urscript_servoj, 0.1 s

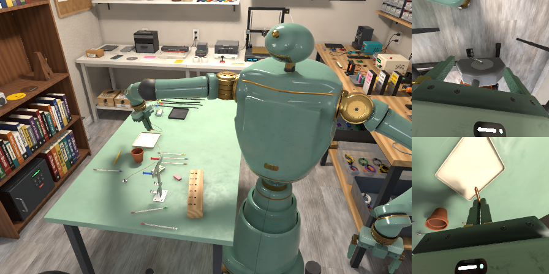R joints 100 53 112 79 44 85 -49, 51 -682 101, -13 22 -97, -97 18 17, 5. L joints 25 74 -45 115 90 -88 63, 350 392 24, 0 0 -100, 0 100 0, 110. Torso joints 339. Base. Camera 1085 166 854, -76 -38 -53, -44 90 -1
servoj([1.7394, 0.9293, 1.9596, 1.3797, 0.7648, 1.4880, -0.8467]) # right
rq_move(244) # right
servoj([0.4315, 1.2883, -0.7780, 2.0017, 1.5744, -1.5402, 1.0979]) # left
rq_move(0) # left
set_torso([0.339])
set_base([0.000, 0.000, 0.0000])

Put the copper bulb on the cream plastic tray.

servoj([1.6309, 1.0723, 2.1284, 1.1801, 0.7597, 1.4290, -0.8206]) # right
rq_move(255) # right
set_base([0.000, 0.000, 0.0004])
